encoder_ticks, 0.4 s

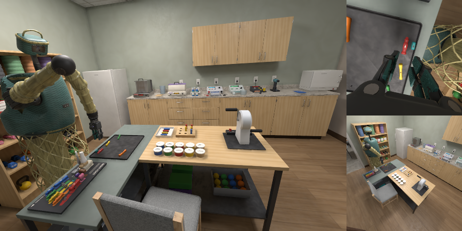R joints 116 7 38 133 76 39 37, 433 2 134, 0 0 -100, -99 11 0, 36. Torso joints 762. Base. Camera 1313 -1060 712, -16 93 -33, 99 15 -6
3362,2132,2484,3566,2909,2489,2467,36,762,0,0,2048

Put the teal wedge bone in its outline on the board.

3270,2096,2455,3508,2814,2488,2486,36,762,0,0,2048
